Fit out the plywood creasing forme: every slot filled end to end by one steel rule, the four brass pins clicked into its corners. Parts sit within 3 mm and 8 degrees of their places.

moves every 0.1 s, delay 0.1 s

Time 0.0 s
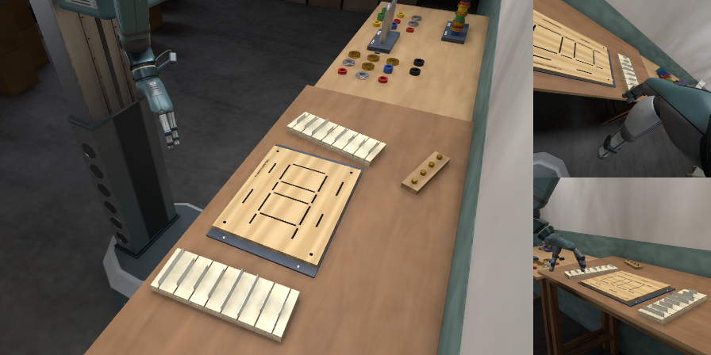C542 R434648464501600500544500410096t515488623i521606624m504606625e437517451

hold
Rm500498500
Ri498500500m500481499
Ri496500500m500456485
Ri495500500m501444462
Rm502458456
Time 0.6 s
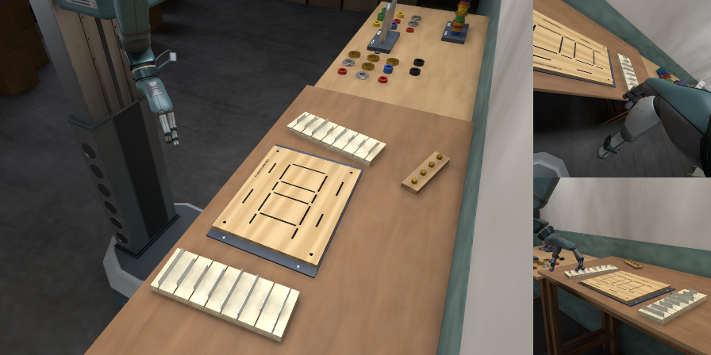C542 R434648464501600500544500410086t515488623i518605624m504574618e437517451

Ri498500500m502481468
hold
Rm501498493
Rt500501500i499499500m500500495
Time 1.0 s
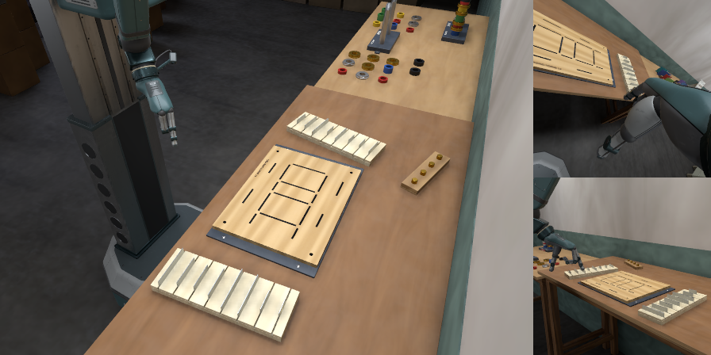C542 R434648464501600500544500410071t515488623i516605624m506544579e437518451

R502496496t500511501i499489501
R506490490t500514501
R506490490t500515501i500486501
R503495495t500513500i500487500
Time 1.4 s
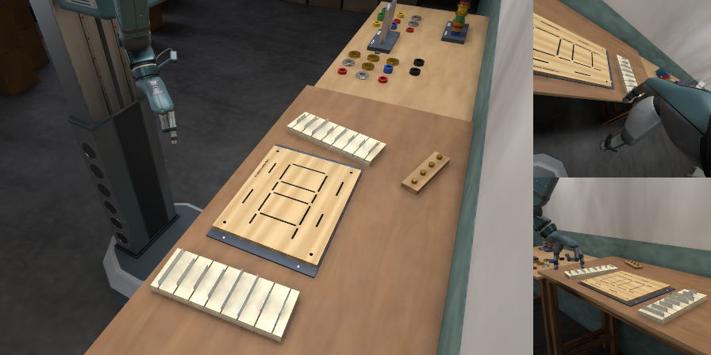C542 R436645462501600500544500410055t515499624i515595625m506544574e436514452

Rt500513500i500487500
Rt500513500i500488500
Rt500512500i500488500
Rt500510500i500488500
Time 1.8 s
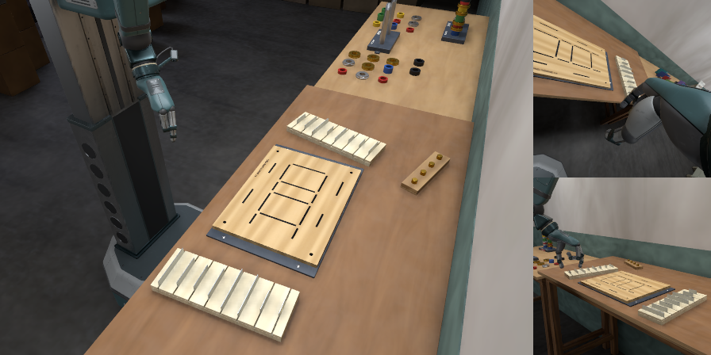C542 R436645461501600500544500410032t515514624i515579625m506544574e436512453

Rt500509500i500488500
Rt500509500i501488500
Rt500509500i500495500
Rt500509500i500494500
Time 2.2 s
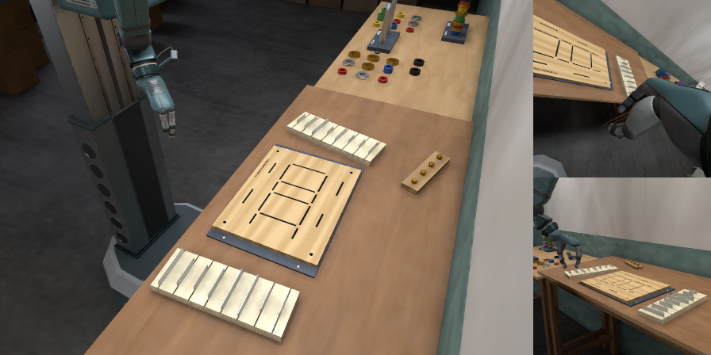C542 R436645461501600500544500410013t515525625i516565626m506544574e436512453

Rt500502499i500496499
Rt500505498i501490498m500500497
R500499497t500501500i500499500m500500501
R502497487498499501500t500505499i500497499m500500499
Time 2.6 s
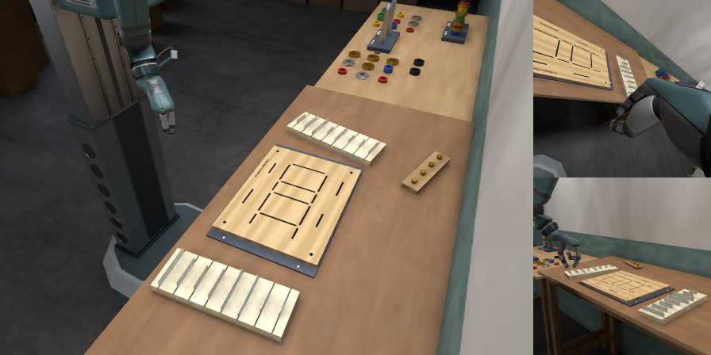C542 R436645461501600500544500410003t515532623i516557624m506544573e436512453

R504495475497498502500t501508498i501495498m500500497
R505493464496497504500t500498500i500501500m500500501
R506490456494495505500t500501500i500499500m500500501
R507487451493494505500t500503499i500497499m500500499
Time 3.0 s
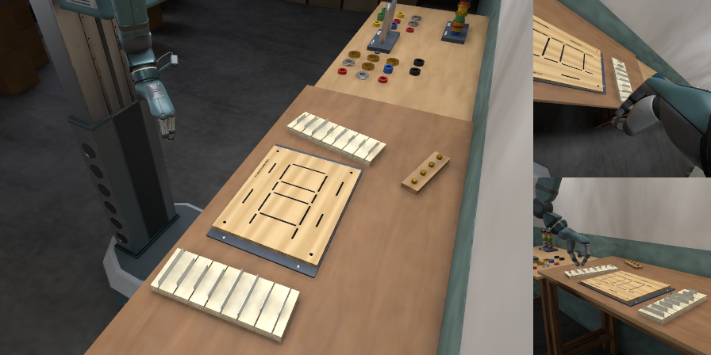C542 R437643451498600497547498412000t516537622i517555623m506544572e433506453

R507485449492493506500t500508498i501492498m500500497
R507482450492492507500t499497502i499505502m500500499
R507479451491491507500m500500502
R507477453490491508500
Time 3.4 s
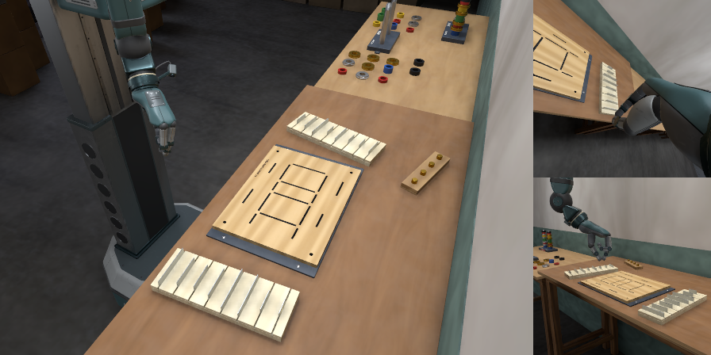C542 R441635427489598483557493418000t515537623i516555624m506544571e428498456

R506474454490490509500m500500502
R506471456490489510500
R506470458489489510500m500500501
R506469461489489510500
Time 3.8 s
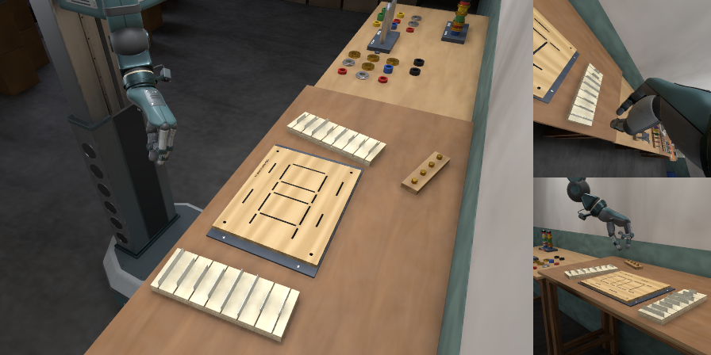C542 R443625409481593469569490428004t515533625i516560626m506544574e424491459

R506468463489489510500
R505470467490490510500
R504474471491491509500
R503479477493493508500
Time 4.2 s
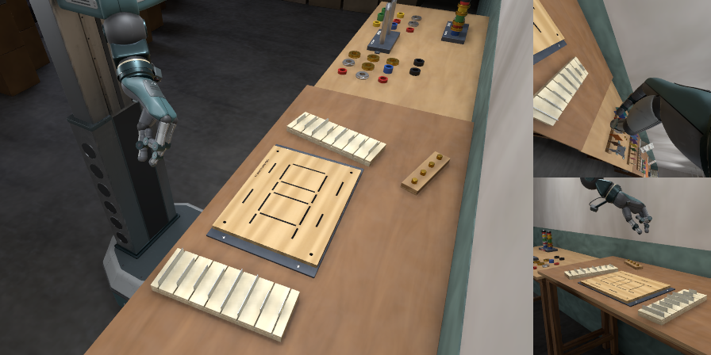C542 R445612392473583451581492442004t515533625i516560626m506544574e422486463

R503484483495495505500
R501492492497498502500
R500498498
R500501500500500500500
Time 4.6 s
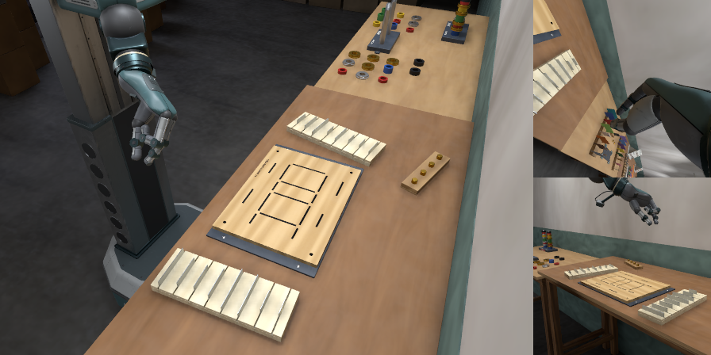C542 R446605385471577443585494448004t515533625i516560626m506544574e422485464

R500501500
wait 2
R500503500e500503500
R500508500e500508500
R500512500e500512500
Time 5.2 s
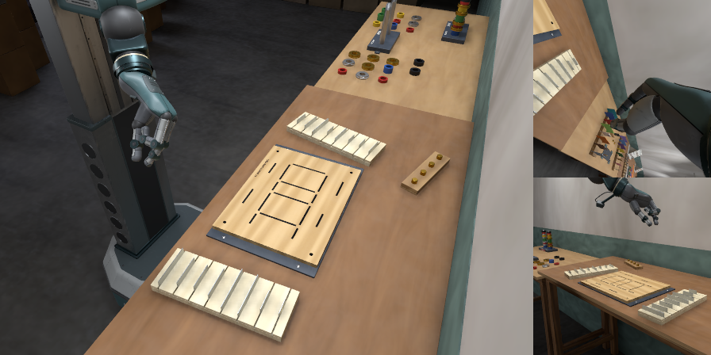C542 R446606384471577443585494448004t515533625i516560626m506544574e422485464

R500516500e500516500
R500520500e500520500
R500524500e501523499
R500526500e501525497
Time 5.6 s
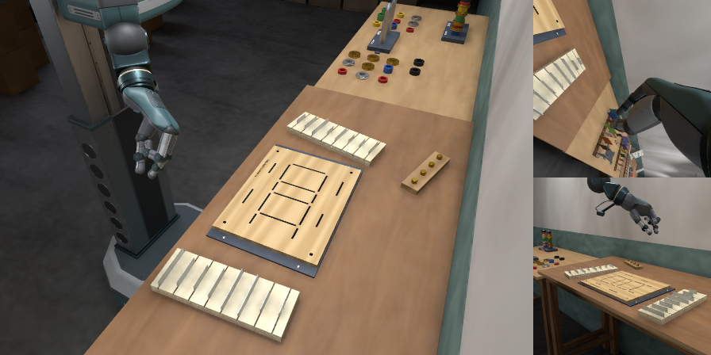C542 R446614384471577443585494448004t515533625i516560626m506544574e422492464

R500523500e501523498
R500520500e500520500
R500520500e500520500
R500519500e500520501
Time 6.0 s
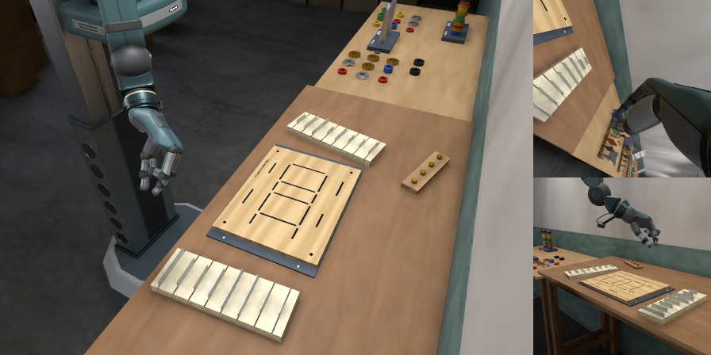C542 R446624384471577443585494448004t515533625i516560626m506544574e422502463

R500520500e500520501
R500521500e500521500
R500521500e500521500
R500521500e500521500
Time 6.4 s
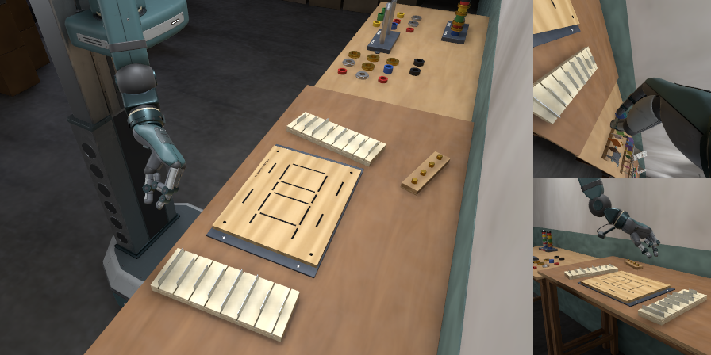C542 R446633384471577443585494448004t515533625i516560626m506544574e422511463

R500520500e500520501
R500521501e500521500
R500520500e500520500
R500519500e500519500
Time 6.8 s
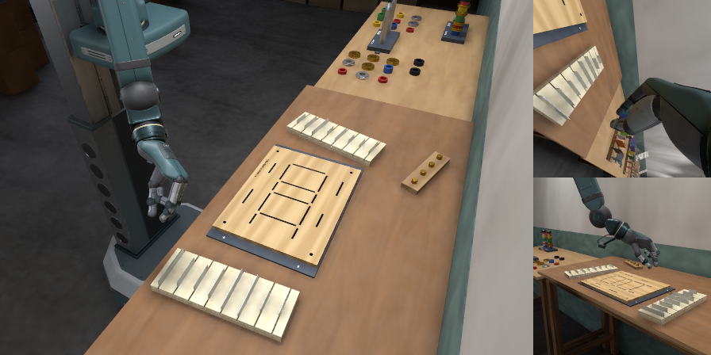C542 R446642385471577443585494448004t515533625i516560626m506544574e422520463

R500520500e500520500
R500521500e500521500
R500521500e500521500
R500520500e500520500
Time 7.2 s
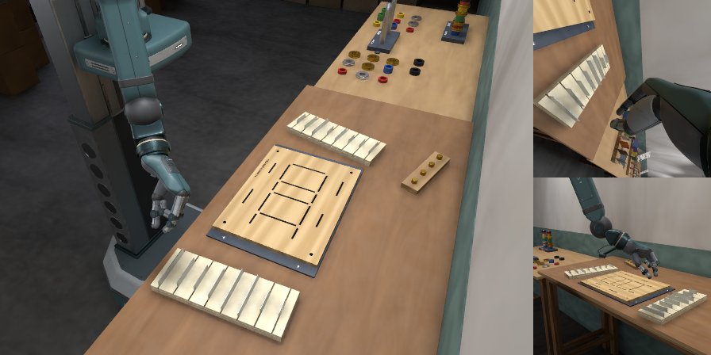C542 R446651384471577443585494448004t515533625i516560626m506544574e422529463

R500519500e500519501
R500519500e500520501
R500521500e500521500
R500520500e500520500
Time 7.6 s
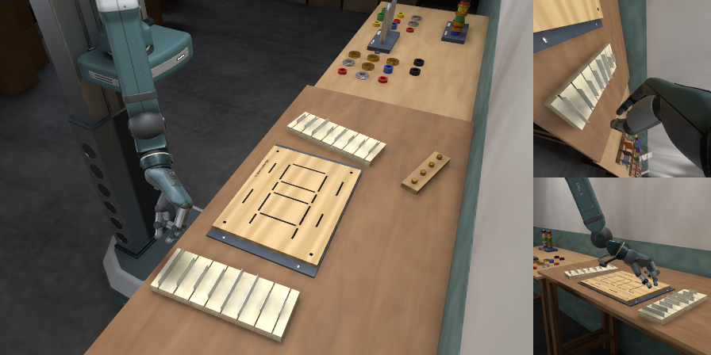C542 R446659384471577443585494448004t515533625i516560626m506544574e422538463

R500520500e500520500
R500518500e500519501
R500515500e499517503
R500510500e499512504
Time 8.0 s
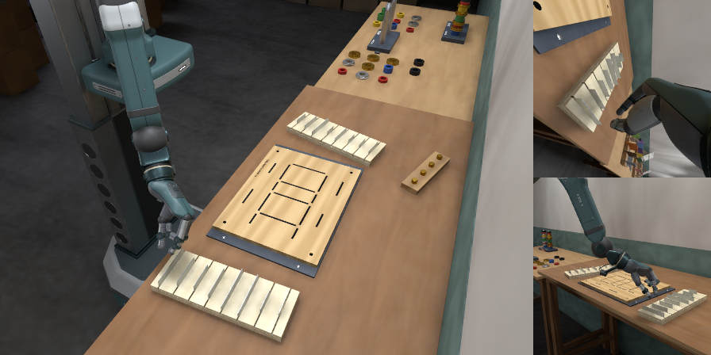C542 R446668384471577443585494448004t515533625i516560626m506544574e422546463

R500505501
hold
hold
hold
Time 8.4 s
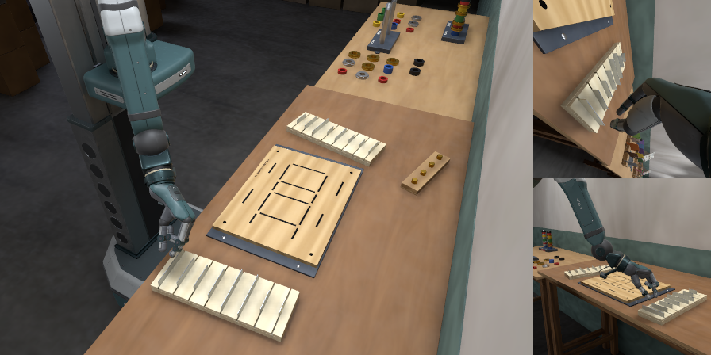C542 R446669385471577443585494448004t515533625i516560626m506544574e422549464

hold
R500507500
R500512500
R500514500
R500511500
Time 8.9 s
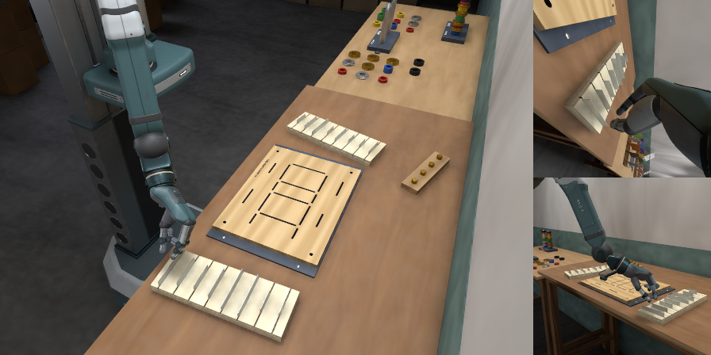C542 R446671385471577443585494448004t515533625i516560626m506544574e422551463

R500506500
hold
hold
R500508500
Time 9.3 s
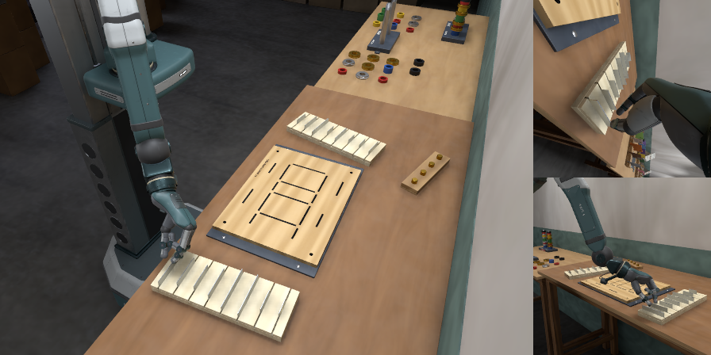C542 R446675385471577443585494448004t515533625i516560626m506544574e423553461

R499515500
R499517500
R500514500
R500508501
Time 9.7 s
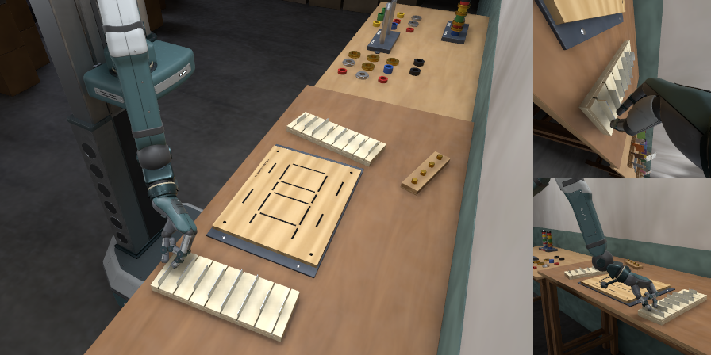C542 R446680384471577443585494448004t515533625i516560626m506544574e424557458

hold
hold
Rt501507500i501494500
hold
Rt500507500i501493500
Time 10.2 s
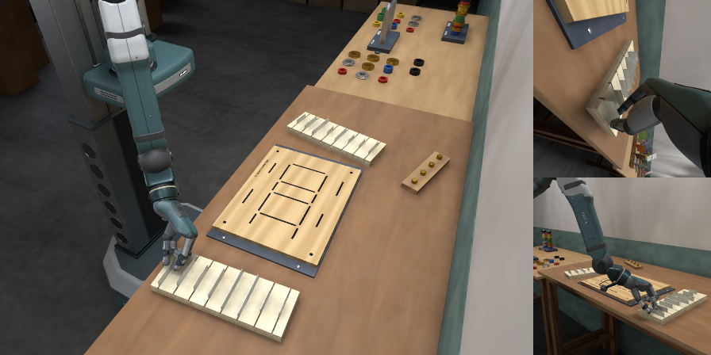C542 R446682385471577443585494448002t515534625i516559626m506544574e424558457

Rt500505499i501495499
Rt500506498i501493498m500500499
Rt501510496i502490496m500500497
Rt501513495i502487495
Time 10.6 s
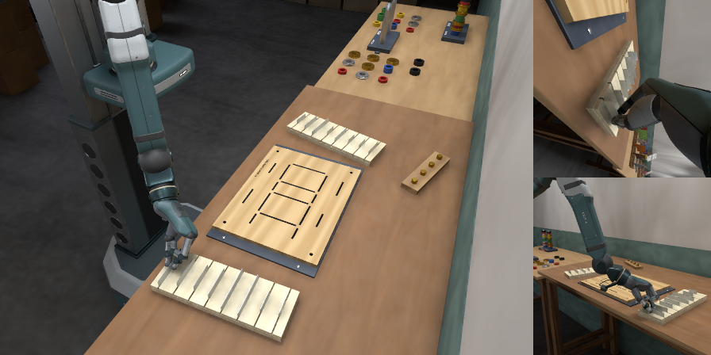C542 R446682385471577443585494448000t515540625i517553626m506544574e424558457

Rm500500497
Rm500500497
R500499500m500500497
R500491500m500500497
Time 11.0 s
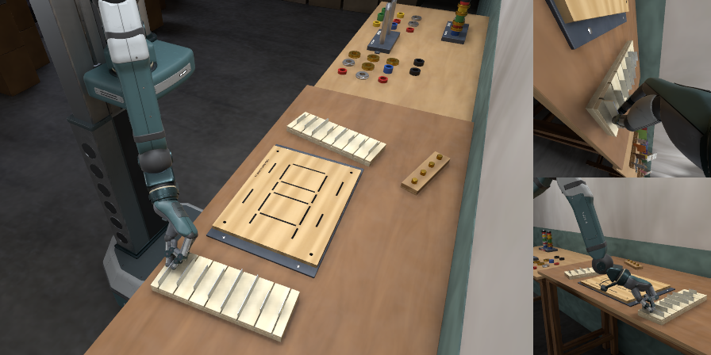C542 R446682385471577443585494448000t515541624i517553626m506544570e424558457

R500481500
R499475500m500500497
R499476501
R500485500
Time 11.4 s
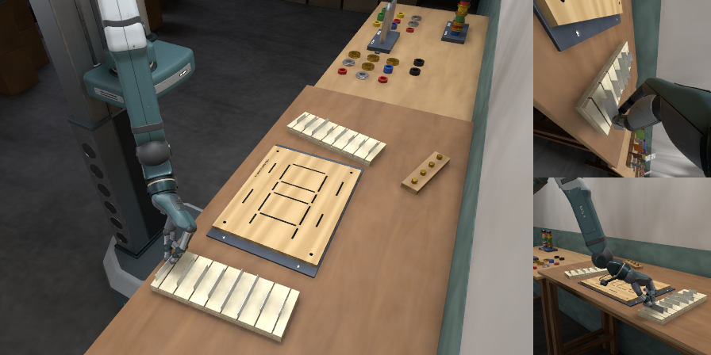C542 R446675385471577443585494448000t515541624i517553626m506544567e423553461

Rt502511496m500500497
hold
hold
Rm500501499
B500500503
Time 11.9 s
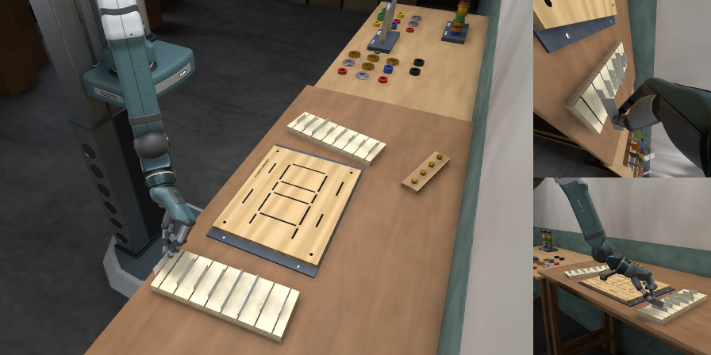C542 R446671385471577443585494448000t515541624i517553626m506544563e422551463

B500500509
B500500516
B500500523
B500500529
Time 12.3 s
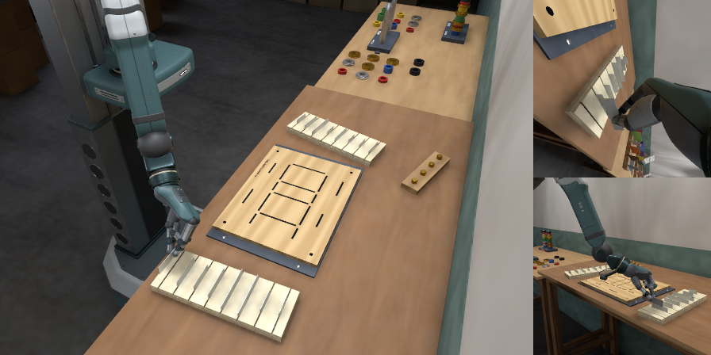C542 R449671386472577442587494450000t515541624i517553626m506545563e424551464

B500500535
B500500540
R501500501 B500500546
B500500551
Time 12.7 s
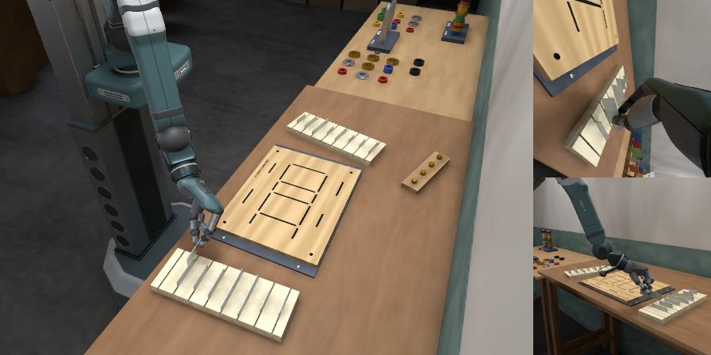C542 R464671393478577440591494459000t515541624i517553626m506545563e430551468

B500500556
B500500562
B500500566
B500500570
